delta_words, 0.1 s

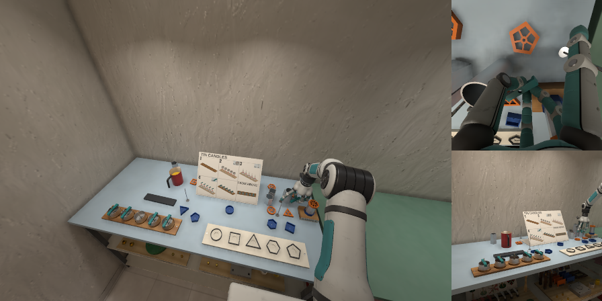R 454 809 585, -1 100 3, 37 3 -93, 12, tips 0 -14 146, 100 -32 140, 8 11 146, -8 12 146, -97 -31 141. Base. Camera 1710, 0 59 81, 100 0 0

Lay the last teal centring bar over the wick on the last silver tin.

R up 28 tipaway 0 close 12t500508496i500500501m498494497r503495497l507502504 B500500500
